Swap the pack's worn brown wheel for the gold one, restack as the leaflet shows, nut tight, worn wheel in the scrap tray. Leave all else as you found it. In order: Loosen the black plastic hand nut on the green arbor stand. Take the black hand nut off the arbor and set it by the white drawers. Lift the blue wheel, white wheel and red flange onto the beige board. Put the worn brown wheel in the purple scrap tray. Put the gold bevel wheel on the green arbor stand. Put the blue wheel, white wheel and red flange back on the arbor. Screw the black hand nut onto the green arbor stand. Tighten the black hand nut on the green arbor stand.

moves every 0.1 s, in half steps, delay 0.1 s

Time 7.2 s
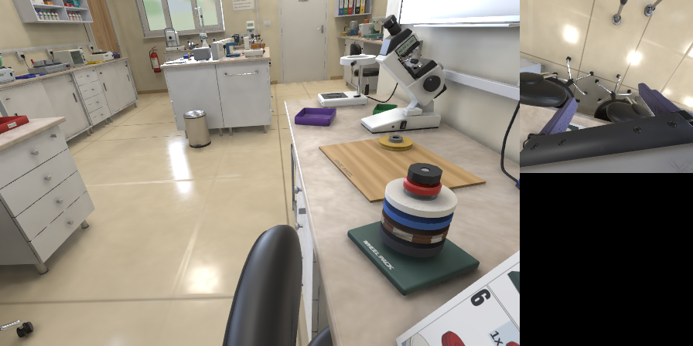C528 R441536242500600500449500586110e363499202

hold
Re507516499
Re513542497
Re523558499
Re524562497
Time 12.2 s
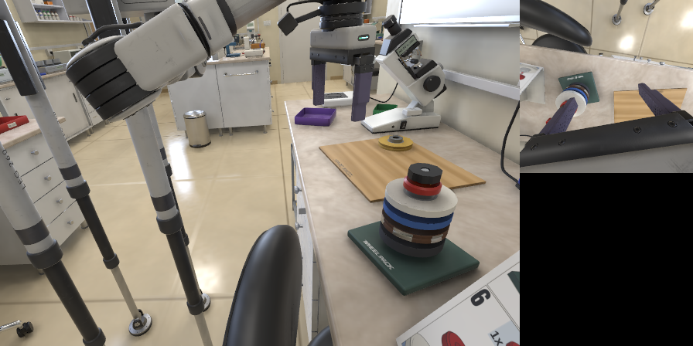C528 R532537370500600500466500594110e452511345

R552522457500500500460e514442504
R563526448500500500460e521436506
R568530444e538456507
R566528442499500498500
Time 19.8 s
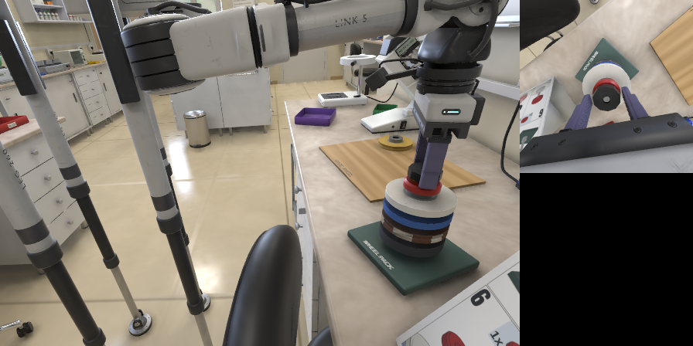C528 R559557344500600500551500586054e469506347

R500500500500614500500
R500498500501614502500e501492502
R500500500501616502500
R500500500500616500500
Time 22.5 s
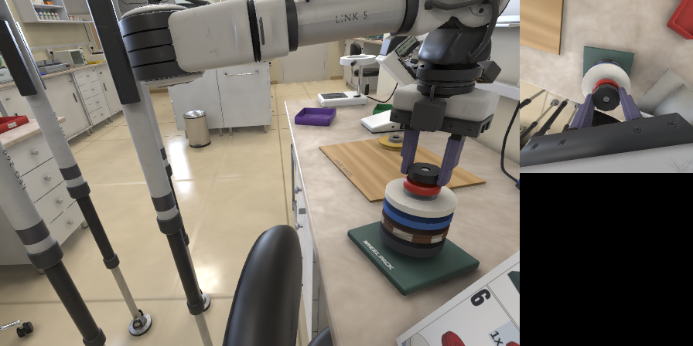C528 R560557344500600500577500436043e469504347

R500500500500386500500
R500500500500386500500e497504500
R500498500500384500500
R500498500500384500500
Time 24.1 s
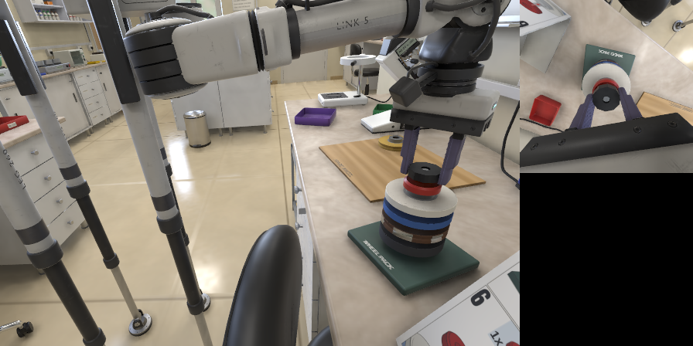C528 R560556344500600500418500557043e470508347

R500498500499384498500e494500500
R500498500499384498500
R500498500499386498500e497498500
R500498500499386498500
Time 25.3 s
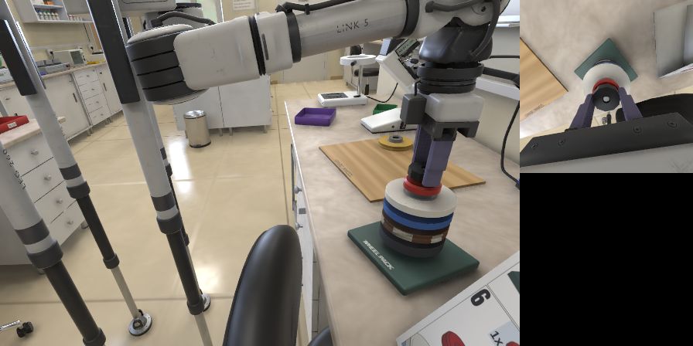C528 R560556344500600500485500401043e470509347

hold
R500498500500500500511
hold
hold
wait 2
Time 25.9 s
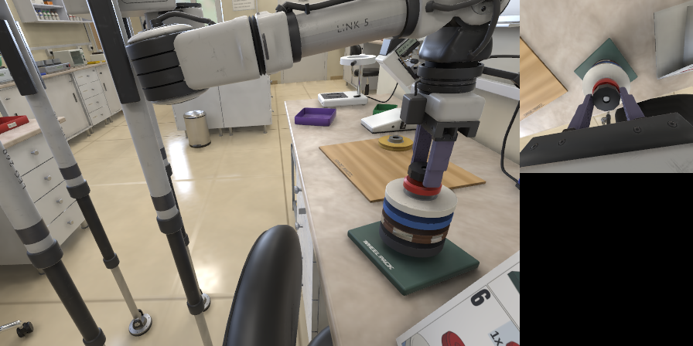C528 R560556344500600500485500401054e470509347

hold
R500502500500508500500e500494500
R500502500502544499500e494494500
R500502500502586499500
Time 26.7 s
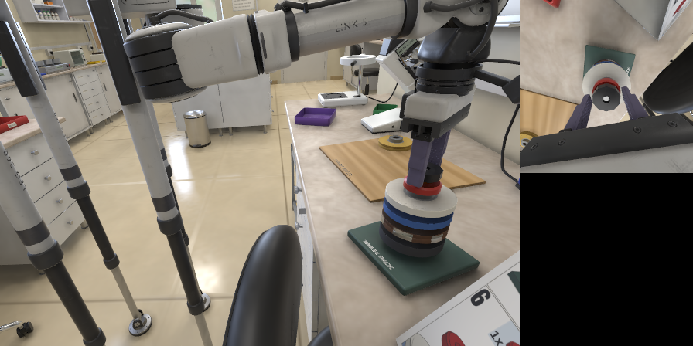C528 R559556344501600500413500450054e469508347

R500500500501616502500
R500500500501616502500e503496500
R500500500500614500500
R500500500500614500500e500494500
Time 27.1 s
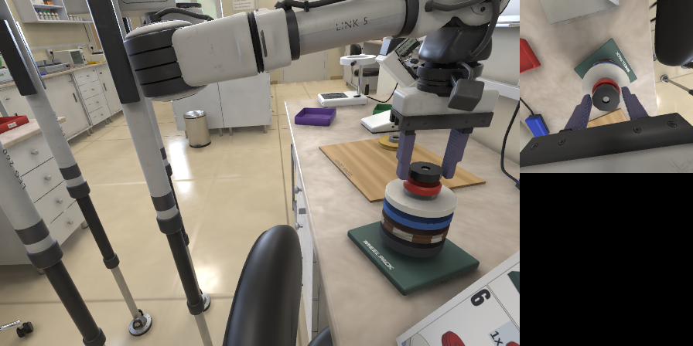C528 R560556344500600500404500528054e469508347

R500502500500616500500
R500500500500616500500e503494500
R500498500500616500500
R500498500500614500500e500496500
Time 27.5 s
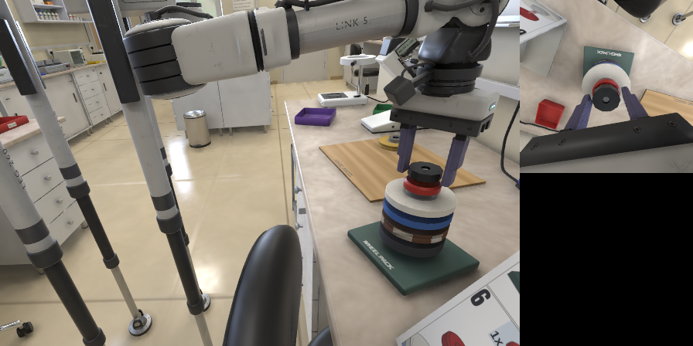C528 R559556344500600500454500589054e469507347

R500500500502614499500e500494500
R500502500502614499500
R500500500500616500500e500496500
R500498500500616500500
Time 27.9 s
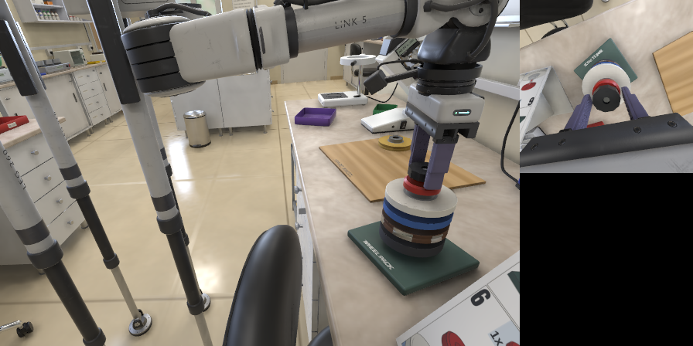C528 R559556344500600500532500595054e469507347

R500500500500616500500e503492500
R500502500502616499500
R500500500500614500500e498490501
R500500500500614500500
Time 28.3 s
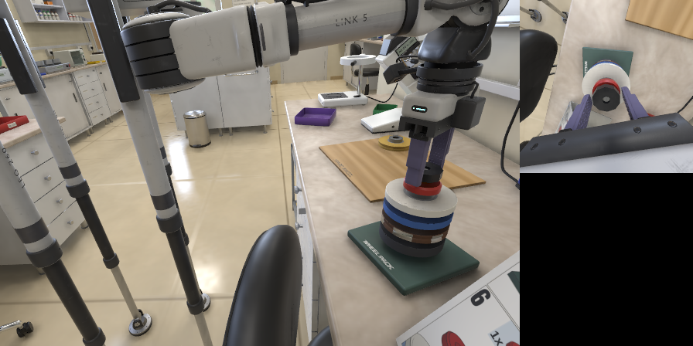C528 R560556344500600500591500542054e469506347

R500500500500616500500
R500498500502616499500e500492500
R500500500502614499500
R500498500500614500500
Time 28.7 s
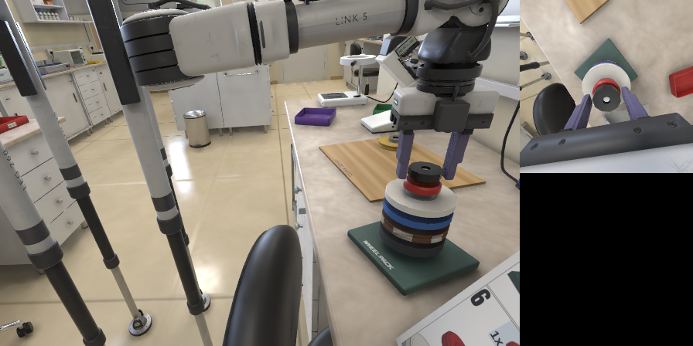C528 R559556344500600500593500463054e469504347

R500500500500616500500e500496500
R500500500500608500500
R500500500500570500500
R500502500500528500500
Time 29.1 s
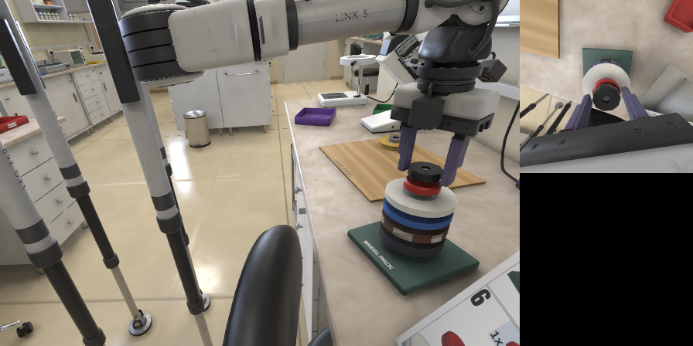C528 R559556344500600500548500412054e469504347

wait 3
R500500500500500500460
R500500500500500500460
R500500500500500500460
hold
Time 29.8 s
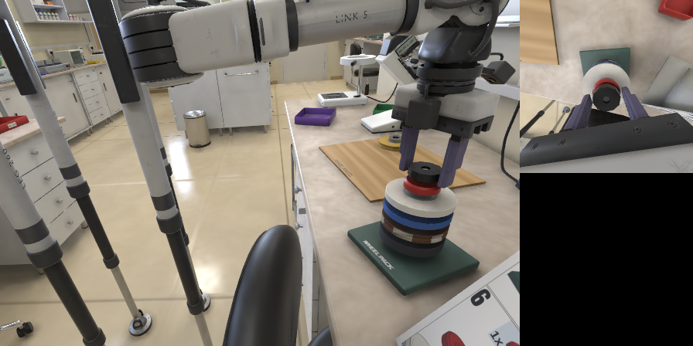C528 R559556344500600500546500411052e469504347

R500500500500500500460
R500500500500500500490e498490501
R500500500500476500490
R500498500500434500490
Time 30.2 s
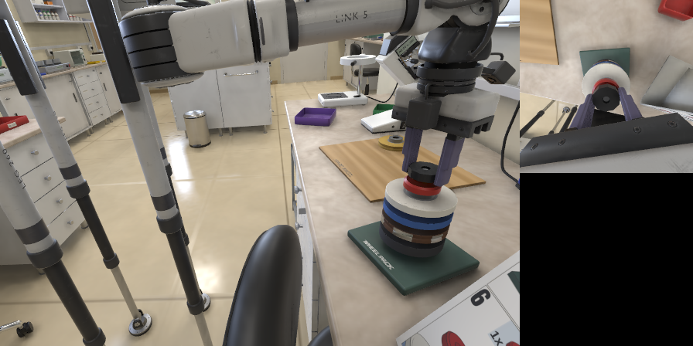C528 R560556344500600500547500412043e469503348

R500498500500400500500e499510498
R500498500500386500500
R500498500500384500500e500502500
R498498501500384500500
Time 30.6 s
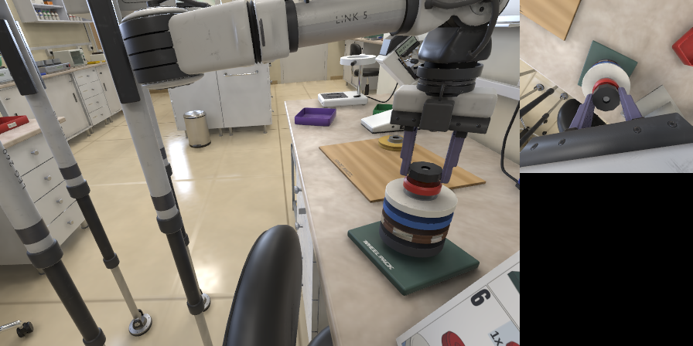C528 R560556344500600500592500461043e469505347

R498498501500386500500e500500500
R498498501500386500500
R498498501500384500500e500500500
R498498501500384500500
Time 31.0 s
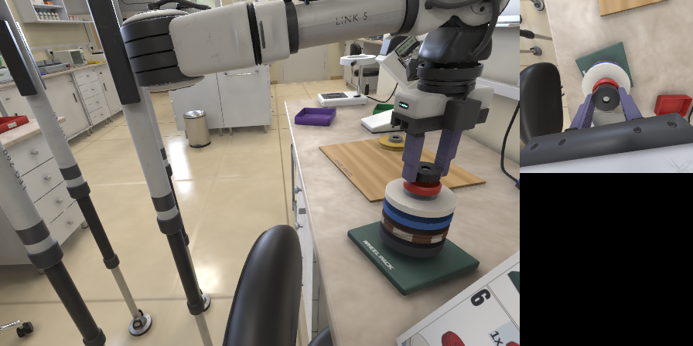C528 R560556344500600500592500539043e469506347

R498498501500384500500
R498498501500384500500e500502500
R498498501500384500500
R498498501500386500500
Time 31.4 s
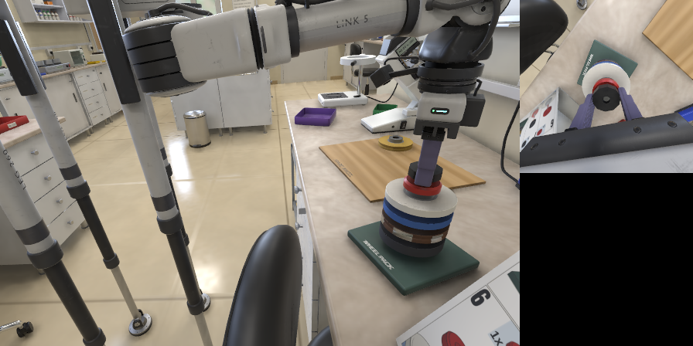C528 R560556344500600500535500594043e469506347

R498498501499386498500e502502499
R498498501499384498500
R498498501499384498500
R498498501499384498500e497500500
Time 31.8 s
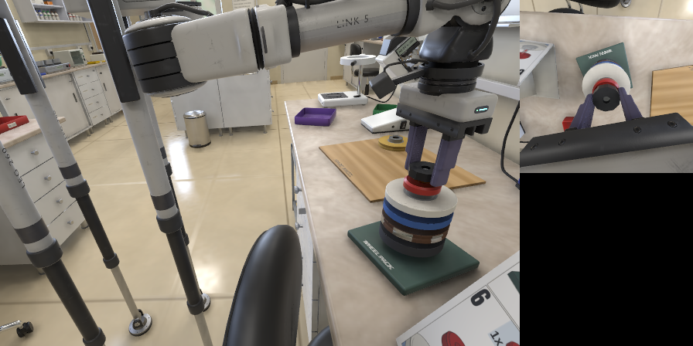C528 R560556344500600500456500590043e470508347

R500498500499384498500
R499498498499384498500
R500498500499384498500e497500500
R500498500499386498500
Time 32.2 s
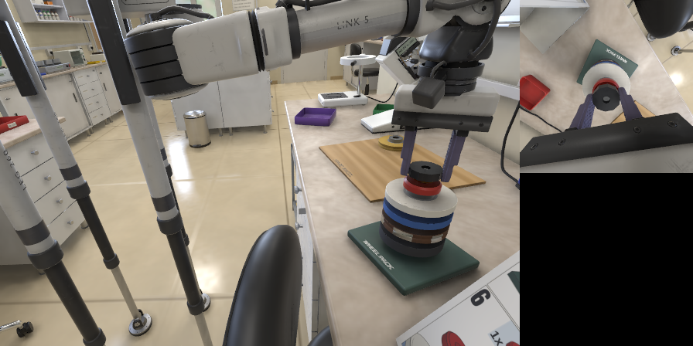C528 R560556344500600500405500530043e470508347

R500498500499386498500
R500498500499384498500e499502498
R500498500500384500500
R500498500502384499500e494498500
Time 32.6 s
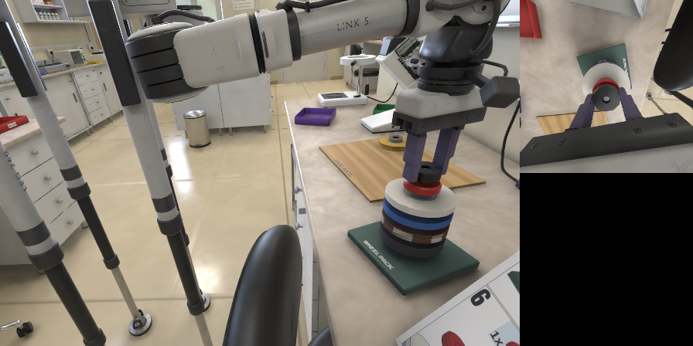C528 R560556344500600500412500452043e470508347

R500498500502384499500
R500498500500384500500e500500500
R500498500500410500500
R500498500502452499500
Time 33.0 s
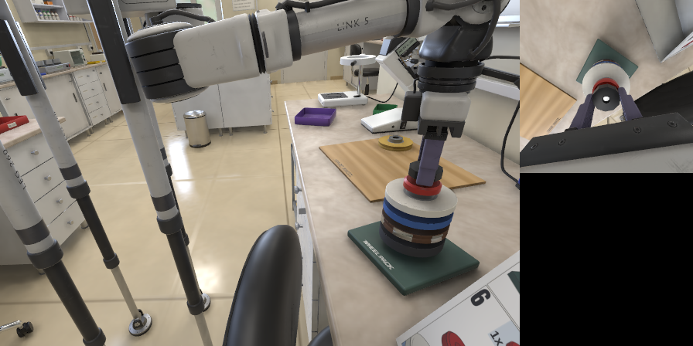C528 R560556344500600500473500404043e470509347

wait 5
R500496500
hold
hold
R500496500500500500511
hold
hold
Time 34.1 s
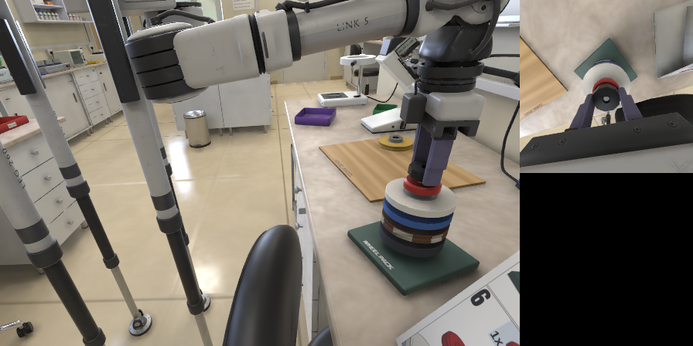C528 R560556344500600500485500401043e470509347

hold
hold
hold
R500502500500524500500
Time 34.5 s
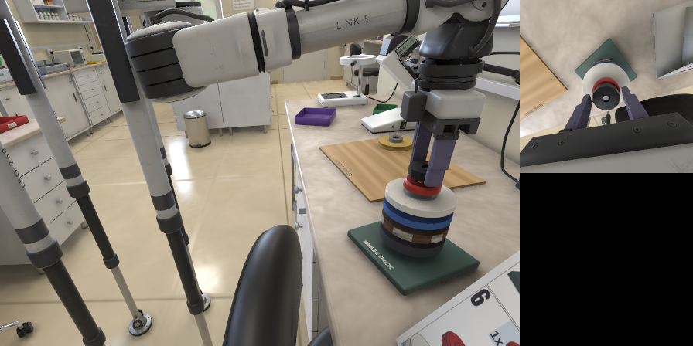C528 R560555344500600500485500401054e470509347

R498502501500568500500e497498500
R498502501500600500500
R500500500500614500500e500496500
R500500500502616499500
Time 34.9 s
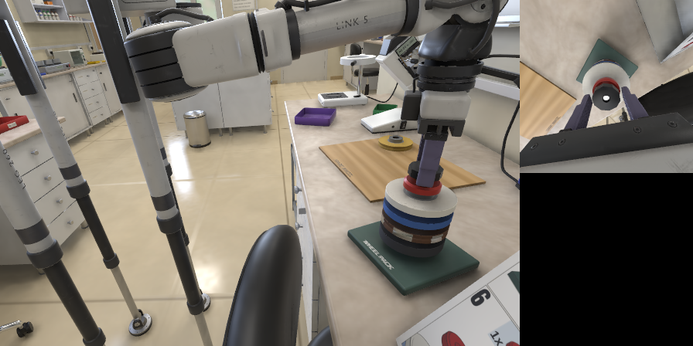C528 R559556344500600500440500420054e469509347

R500500500500616500500e500496500
R500502500500614500500
R502500499500614500500e503492500
R500500500500614500500
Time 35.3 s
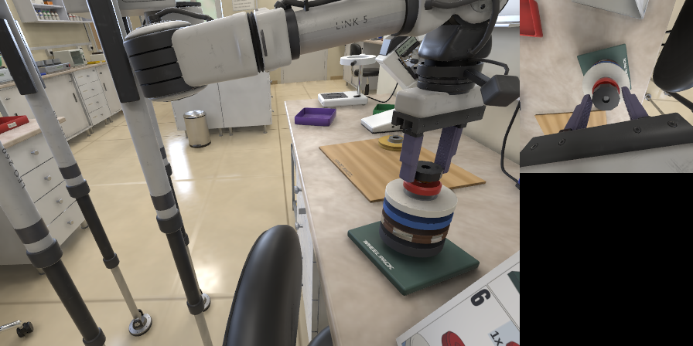C528 R560556344500600500401500488054e469508347

R500498500500616500500e503492500
R498502501500616500500
R500500500500616500500e496494501
R500500500502614499500
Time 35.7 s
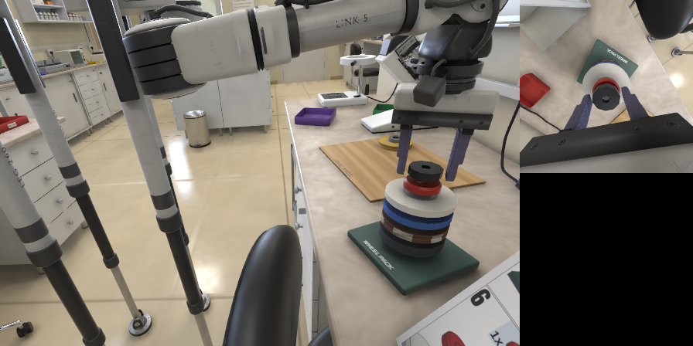C528 R559556344500600500423500564054e469507347

R500498500502614499500e500494500
R500498500501616502500
R500502500501616502500e503494500
R500502500500616500500
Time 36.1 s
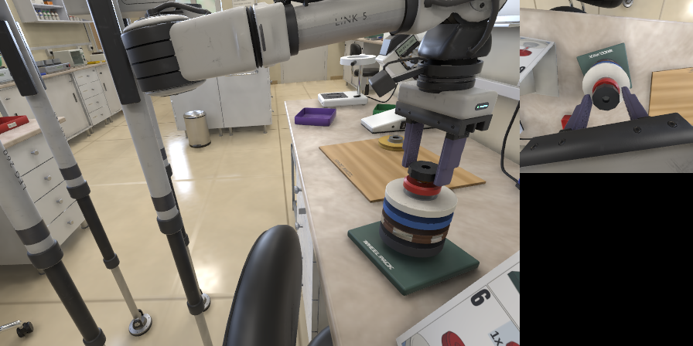C528 R559556344500600500493500600054e469507347

R500498500500614500500e500492500
R500500500500614500500
R500500500500614500500e498492501
R500500500500616500500
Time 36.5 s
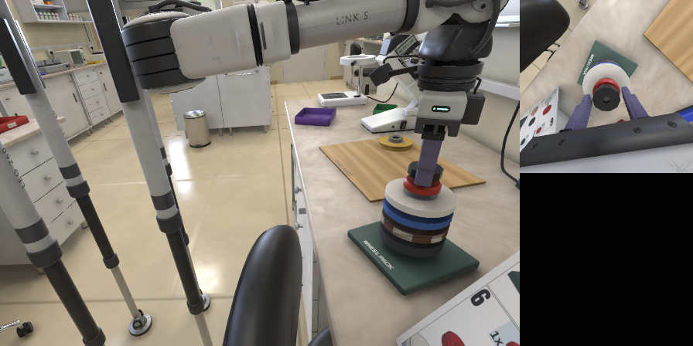C528 R560556344500600500567500574054e469506347

R500500500502616499500e497494500
R500498500502616499500
R499500498500614500500e497494500
R500500500500614500500
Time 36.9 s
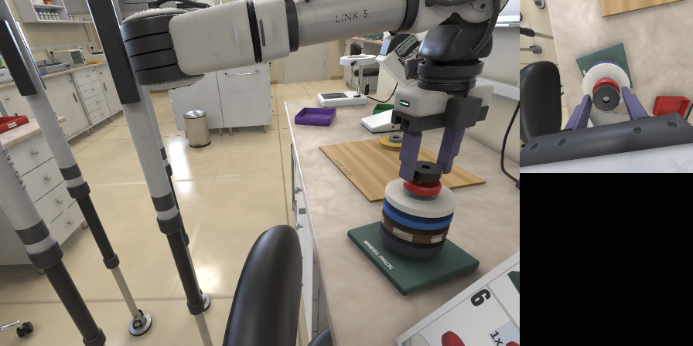C528 R559556344500600500600500502054e469505347

R501500502500616500500e498490501
R500500500500616500500
R500500500500616500500
R500500500500590500500e500496500
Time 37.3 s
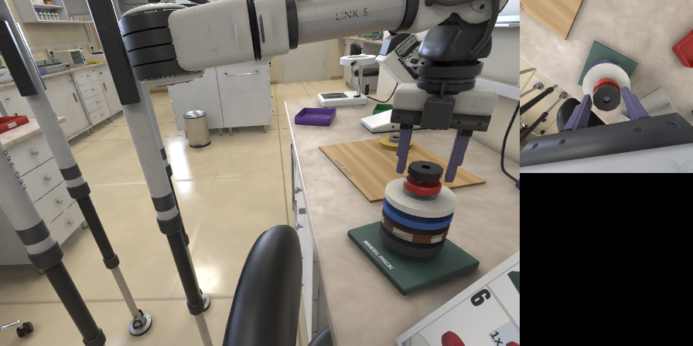C528 R559556344500600500571500429054e469504347

R500500500500548500500
hold
hold
hold
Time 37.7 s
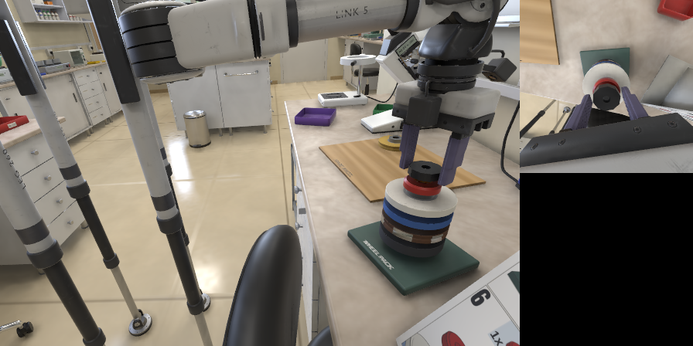C528 R560556344500600500546500411054e469503347

hold
hold
R500502500
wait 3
R500500500500500500460
R500500500500500500460
R500500500500500500460
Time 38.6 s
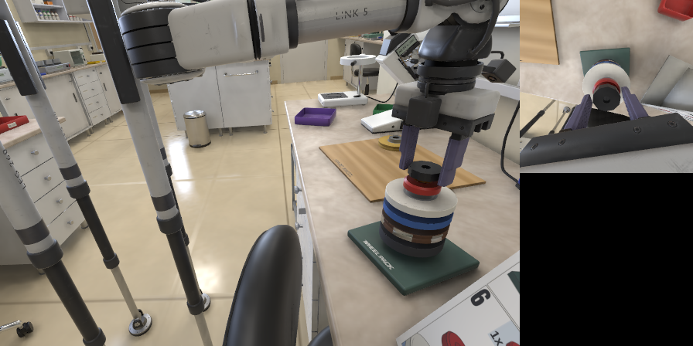C528 R559556344500600500546500411054e469503347

hold
R498500501500500500460
R498500501500500500490
R500500500500476500490
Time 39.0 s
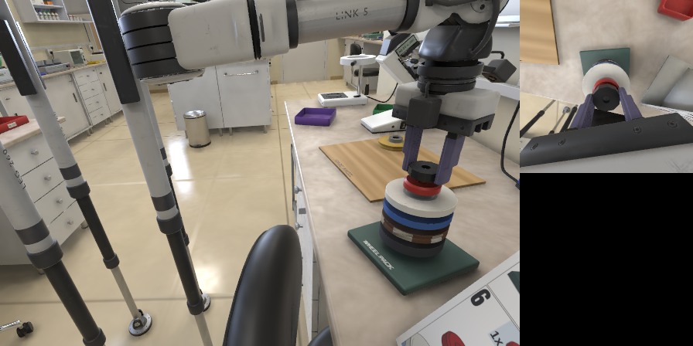C528 R560556344500600500546500411043e469503347

R500500500500434500490e500502500
R500500500500400500500
R498500501500386500500e500502500
R498500501500384500500
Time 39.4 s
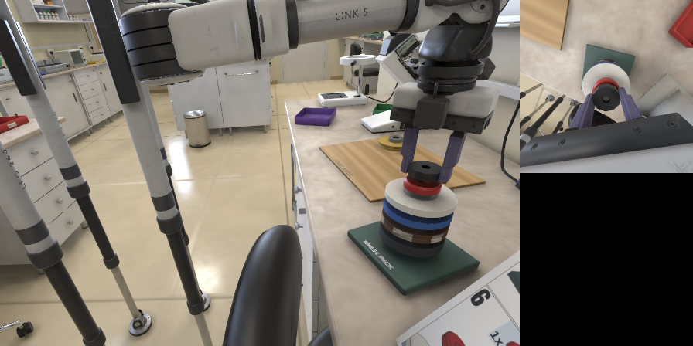C528 R560556344500600500582500443043e469504347

R498500501500384500500
R498500501500384500500e502506499
R498498501500384500500
R498498501500386500500e497500500
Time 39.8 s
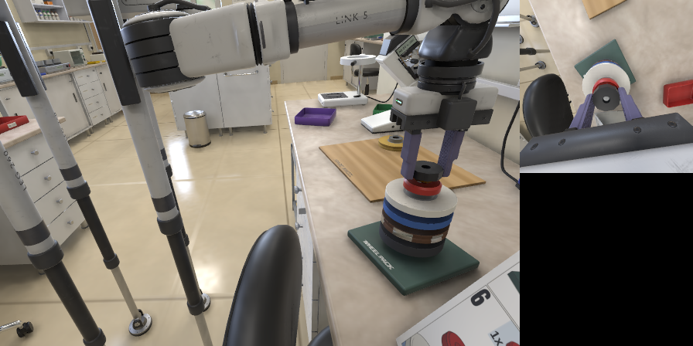C528 R560556344500600500598500521043e469505347

R498498501500386500500
R498498501500384500500e500502500
R498498501500384500500
R498498501500384500500e500500500
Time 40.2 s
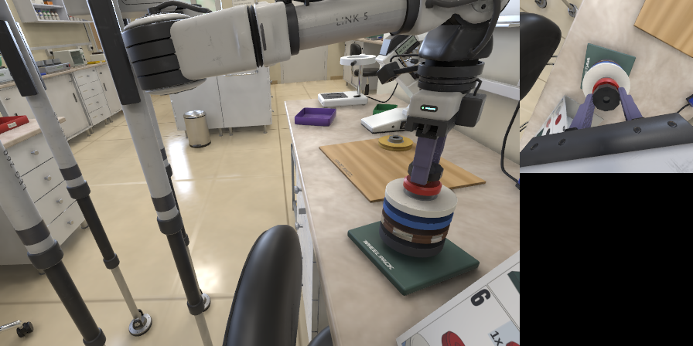C528 R560556344500600500553500585043e469506347

R498498501500384500500
R498498501499384498500e497498500
R498498501499386498500
R498498501500386500500
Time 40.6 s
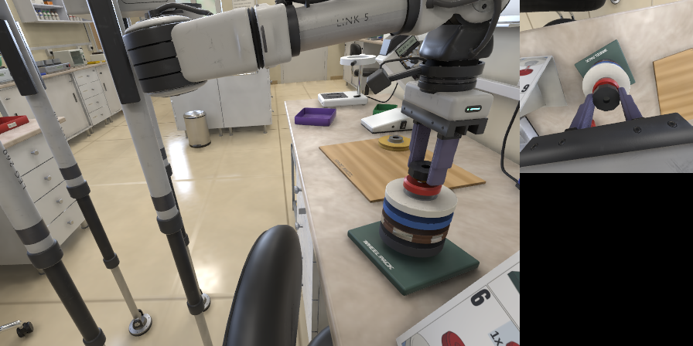C528 R560556344500600500475500597043e469507347

R498498501500384500500e500500500
R498498501499384498500
R498498501499384498500
R498498501499384498500e502502499
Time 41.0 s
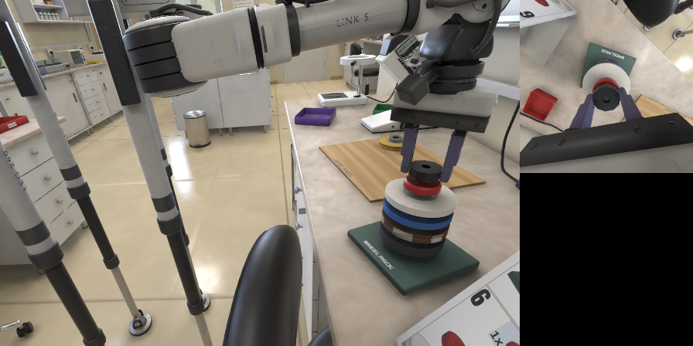C528 R560556344500600500413500549043e470508347

R500498500499384498500
R500498500499386498500e497496500
R500498500499386498500
R498498501500384500500
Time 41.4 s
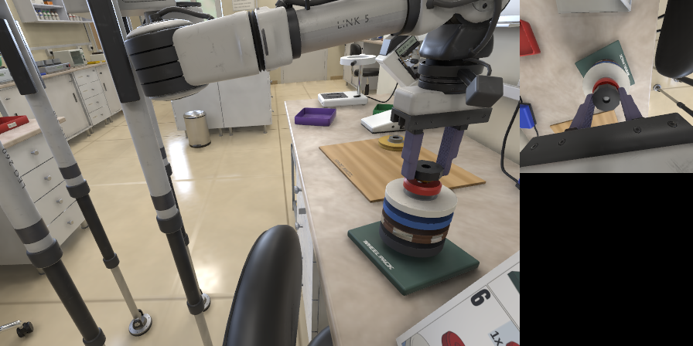C528 R560556344500600500404500471043e470508347

R498498501500384500500e494502500
R498498501500384500500
R500498500500384500500e500498500
R500498500500408500500
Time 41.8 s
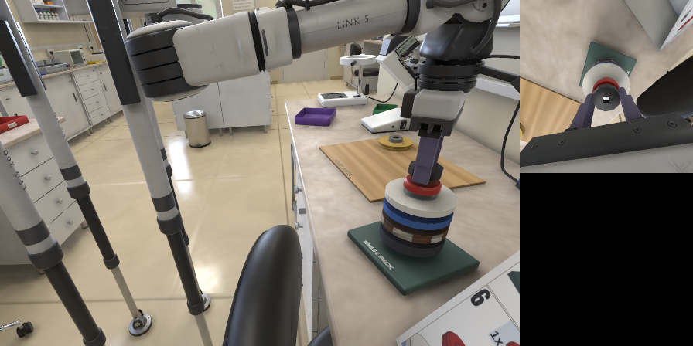C528 R560555344500600500455500411043e470509347

R500498500500452500500
hold
hold
R498498501502500499511
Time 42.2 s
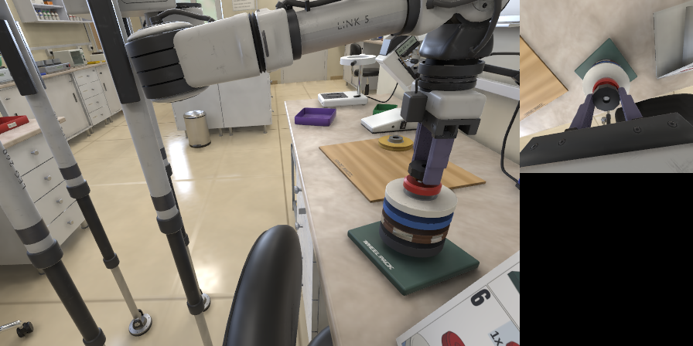C528 R560555344500600500485500401043e470509347

hold
R498498501500500500500
hold
R500500500500508500500
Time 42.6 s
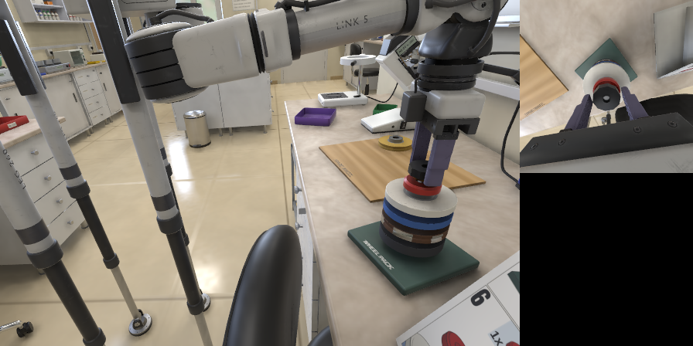C528 R559555344500600500485500401054e470509347

R502502499500546500500e503498500
R500502500500586500500
R500502500500610500500e500496500
R500502500502614499500
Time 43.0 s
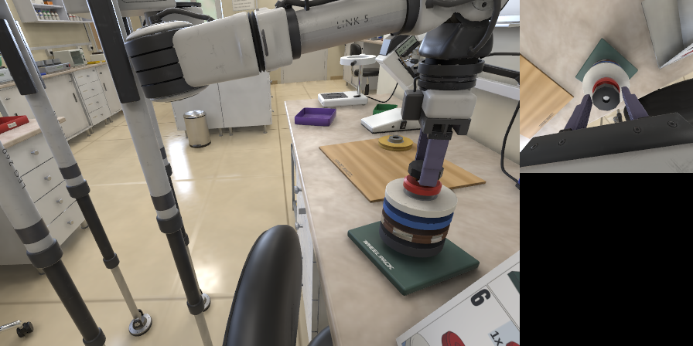C528 R559555344500600500448500415054e470509347

R500500500500616500500e500494500
R500500500500616500500
R500498500500614500500e503494500
R500500500500614500500
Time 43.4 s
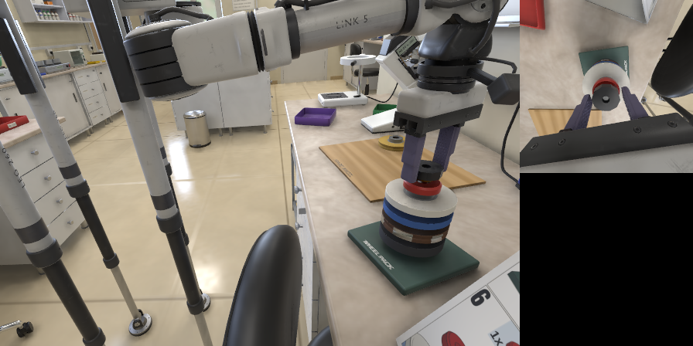C528 R559555344500600500402500479054e469508347

R500500500500616500500e503494500
R500500500500616500500
R500500500500614500500e500496500
R500502500502614499500e500494500
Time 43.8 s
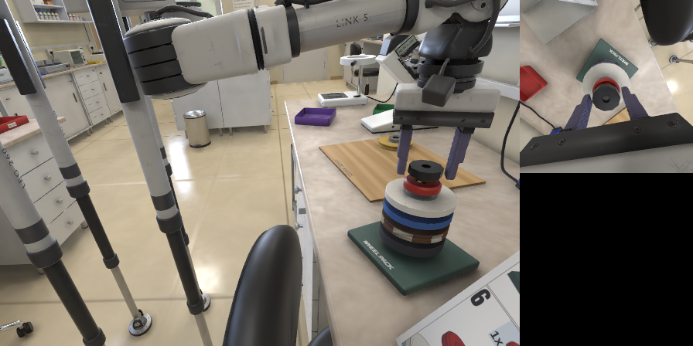C528 R559555344500600500417500556054e469508347

R500500500502616499500
R500500500500616500500
R500498500500616500500e503494500
R500500500501614502500
